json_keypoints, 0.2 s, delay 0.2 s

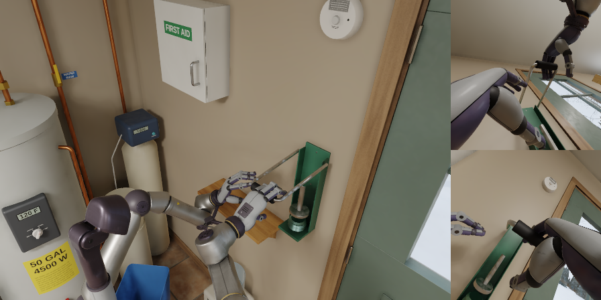R 455 -207 1309, 83 -27 -48, 46 -15 88, 81, tips 17 1 137, 27 95 139, 6 102 138, -17 104 133. L 549 -108 1239, 31 -95 11, 22 -4 -97, 106, tips 17 12 136, 28 -115 137, 5 -116 138, -18 -115 134. Camera -270 -483 1988, 72 44 -53, 52 -86 0
{"right": {"points": [355.5, -175.1, 1366.9, 432.2, -199.9, 1264.7, 478.7, -214.9, 1352.9], "thumb": [16.6, 1.2, 136.6], "index": [26.5, 95.4, 138.8], "middle": [5.5, 101.7, 137.9], "ring": [-16.6, 104.3, 133.2]}, "left": {"points": [511.7, 5.2, 1226.2, 562.6, -110.9, 1178.3, 534.7, -105.6, 1300.7], "thumb": [16.6, 12.4, 135.6], "index": [28.4, -114.8, 137.3], "middle": [5.5, -115.9, 137.9], "ring": [-17.6, -115.4, 134.2]}}

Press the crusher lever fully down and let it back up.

{"right": {"points": [359.4, -177.6, 1455.1, 444.9, -205.0, 1360.6, 483.4, -217.7, 1454.0], "thumb": [16.7, 1.2, 136.6], "index": [26.6, 97.5, 138.7], "middle": [5.5, 101.9, 137.9], "ring": [-16.6, 103.4, 133.2]}, "left": {"points": [490.0, 7.2, 1204.2, 547.4, -107.8, 1161.5, 544.9, -86.5, 1285.3], "thumb": [16.6, 12.6, 135.9], "index": [28.4, -114.5, 137.6], "middle": [5.5, -116.3, 137.8], "ring": [-17.4, -115.6, 134.1]}}
